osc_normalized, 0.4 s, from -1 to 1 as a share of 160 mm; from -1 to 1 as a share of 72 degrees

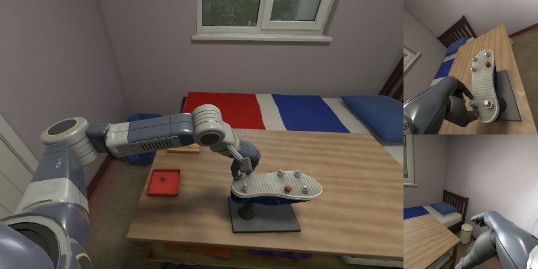R 302 -502 373, 61 8 -79, 60 -70 39, 96, tips 15 -12 123, 21 106 124, 4 106 125, -13 107 122, -28 104 102. L 491 52 193, 0 0 -100, -76 65 0, 14, tips 15 -27 125, 15 -67 126, 6 -43 74, -10 -40 66, -21 -39 60. Base. Head 22 39. Camera 113 30 637, 72 29 -63, 37 -93 0

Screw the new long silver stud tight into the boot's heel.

[-0.002, 0.002, 0.001, 0.000, 0.000, 0.000, -1.00, 0.000, 0.000, 0.000, 0.000, 0.000, 0.000, 0.000, 0.000, 0.000, 0.000, 0.000, 0.000, 0.000, 0.000, 0.000, 0.001, 0.003, 0.000, -0.002, 0.000, 0.002, 1.00, 0.001, -0.035, 0.000, 0.008, 0.051, 0.001, 0.000, 0.000, 0.000, 0.000, 0.000, 0.000, 0.000, 0.000, 0.000, 0.000, 0.000, 0.000, 0.000, 0.000]
